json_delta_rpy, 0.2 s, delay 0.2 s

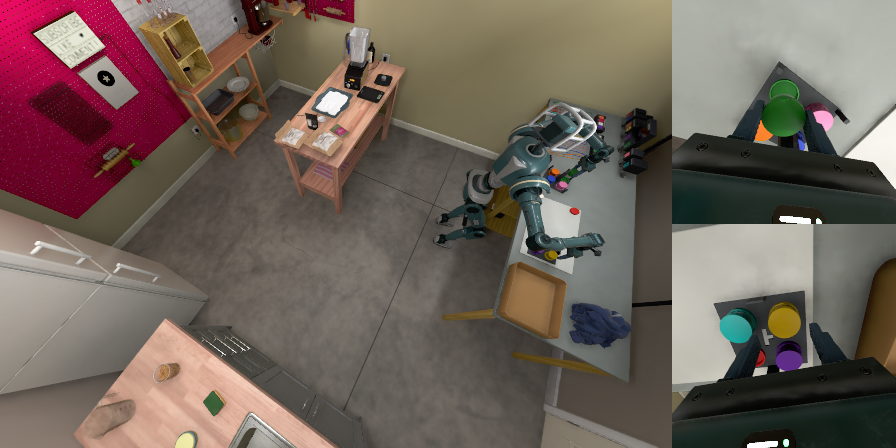R 369 -443 99, 1 0 -100, -12 -99 0, 69. L 532 225 94, 0 -1 -100, -3 -100 1, 54. Base. Camera -782 -1209 1476, -15 39 -91, 96 28 -4

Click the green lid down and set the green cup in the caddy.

{"left": {"position": {"x": -0.4, "y": -0.8, "z": -14.6}, "grip": 0.40}}
